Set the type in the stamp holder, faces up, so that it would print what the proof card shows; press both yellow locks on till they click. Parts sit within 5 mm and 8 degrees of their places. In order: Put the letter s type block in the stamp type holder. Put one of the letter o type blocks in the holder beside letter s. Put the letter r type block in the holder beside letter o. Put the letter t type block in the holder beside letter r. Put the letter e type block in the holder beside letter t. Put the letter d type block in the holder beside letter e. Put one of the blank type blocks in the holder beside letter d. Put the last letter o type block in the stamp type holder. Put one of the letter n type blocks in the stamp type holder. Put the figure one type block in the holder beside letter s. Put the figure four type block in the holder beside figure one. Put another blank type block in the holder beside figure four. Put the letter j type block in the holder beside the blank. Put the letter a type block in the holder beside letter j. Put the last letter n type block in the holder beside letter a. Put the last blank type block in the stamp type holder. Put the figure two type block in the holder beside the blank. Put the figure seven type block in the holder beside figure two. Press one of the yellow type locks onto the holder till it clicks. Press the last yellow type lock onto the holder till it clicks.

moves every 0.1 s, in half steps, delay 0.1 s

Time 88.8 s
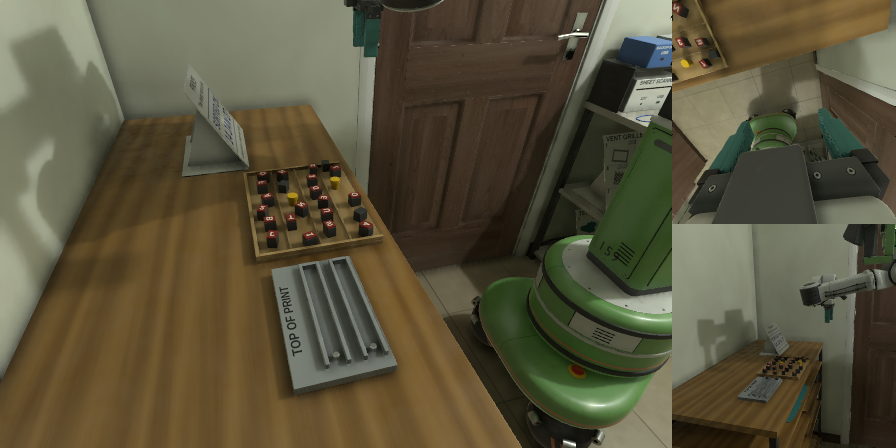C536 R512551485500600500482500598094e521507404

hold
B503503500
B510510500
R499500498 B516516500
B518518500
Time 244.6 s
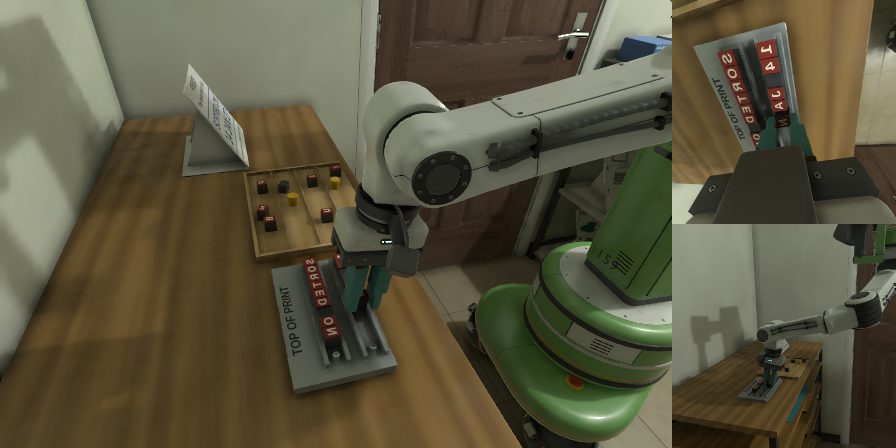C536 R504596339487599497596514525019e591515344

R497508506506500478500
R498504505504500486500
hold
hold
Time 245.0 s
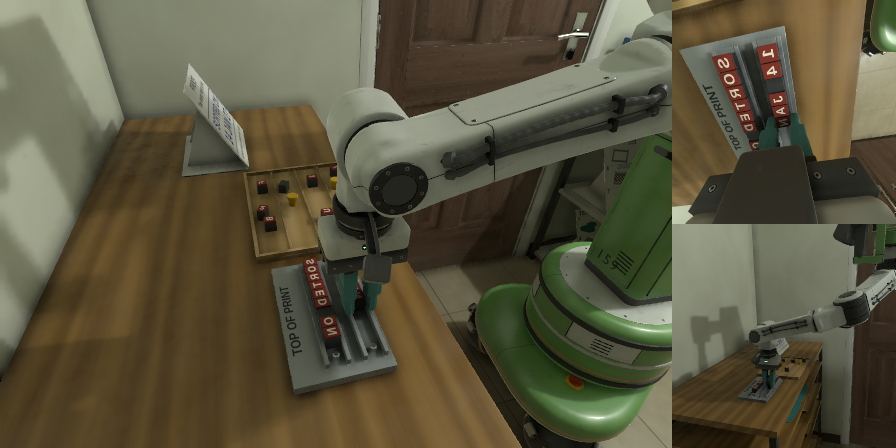C536 R503598340500600500597500525019e583515344

R500500500500500500510
R500500500500500500507
hold
hold
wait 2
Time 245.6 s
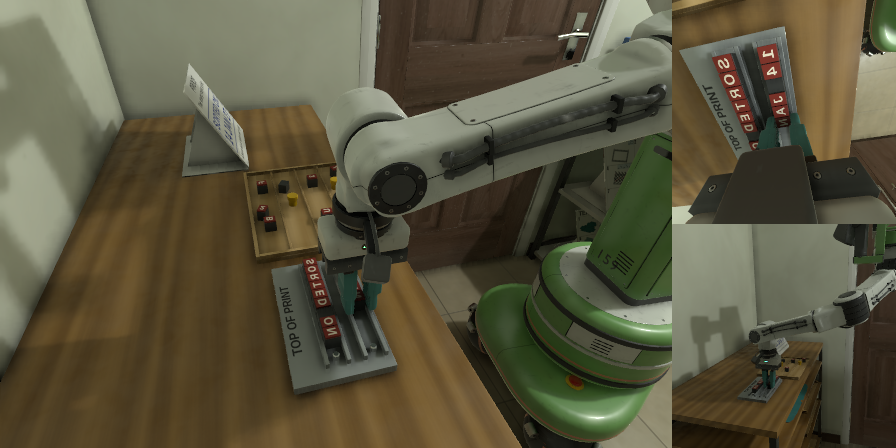C536 R503598340499600500597500525023e583515345

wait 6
R500498500
R500496500
R500492500
R500482500
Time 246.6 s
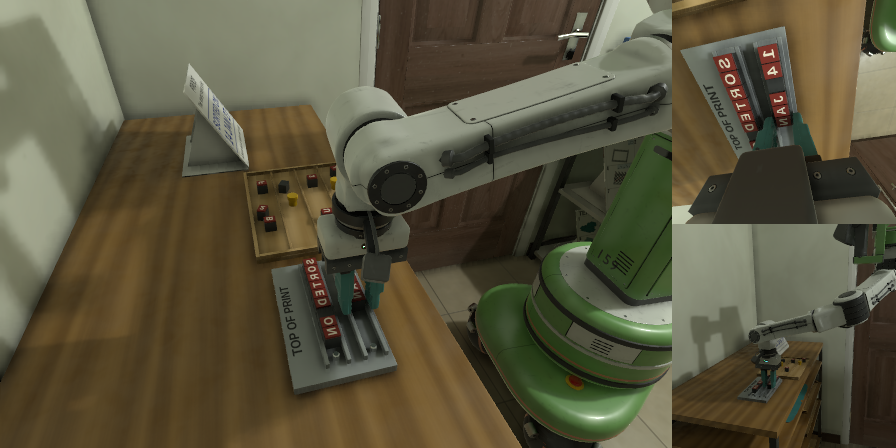C536 R503597340499600500597501525026e583515344

R501474502
R501470502
R498470505e499478494
R492474518500494500500
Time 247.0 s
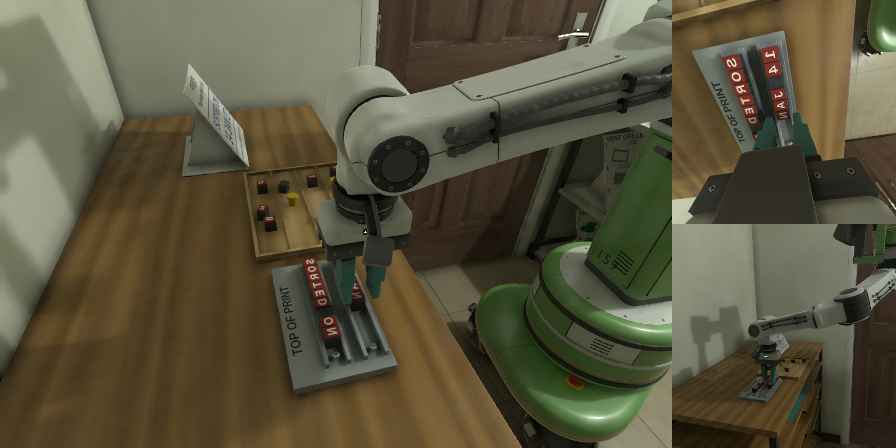C536 R503592340499600500597501525026e583512344

R487480535500488500500
R480484557500478500500
R471488579500468500500
R460494601502460499500e452506513
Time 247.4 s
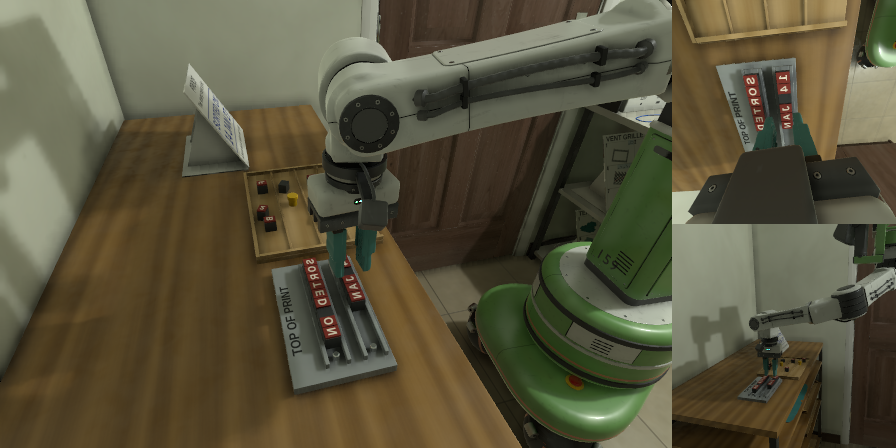C536 R500588349499600500593501537026e581510343

R457498614502454499500e437508519
R456500621499452498500e431512525
R454500622500454500500e428518532
R454498622500454500500e425518538
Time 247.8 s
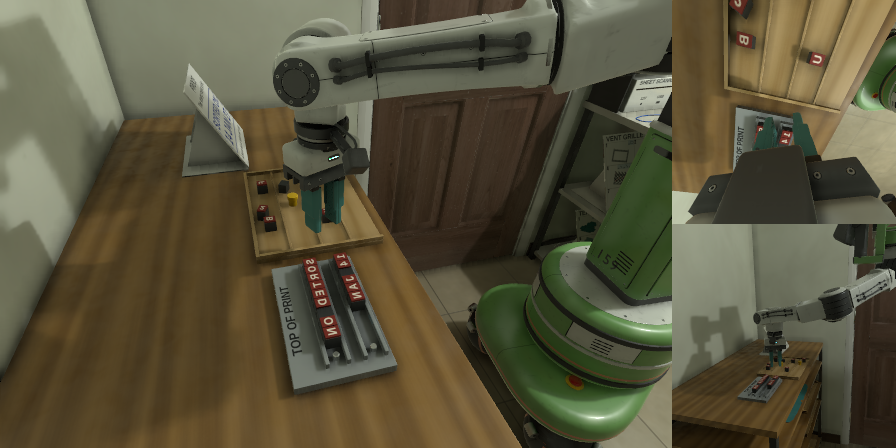C536 R490587374500600500576500566026e569512347

R454498622500452500500e422516544
R454504622500452500500e421518552
R454510618500454500500
R461512605501458502500
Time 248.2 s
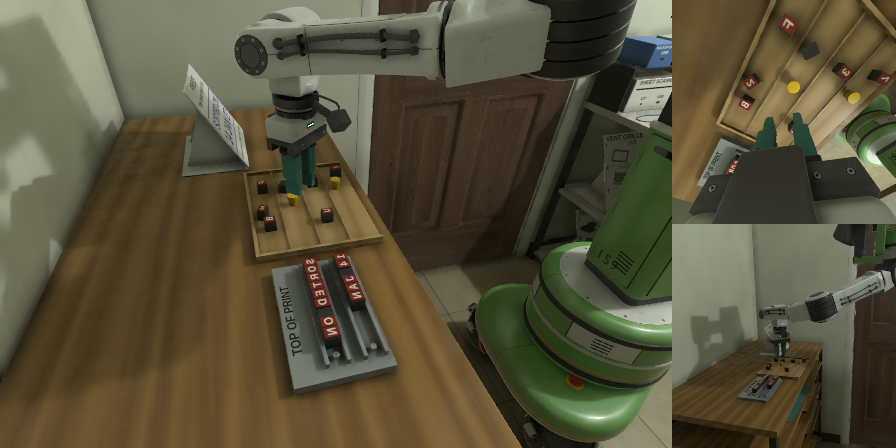C536 R480588400500600500548500587026e552515356

R469514587501462502500
R477512561500472500500
R484512541500482500500
R491506521
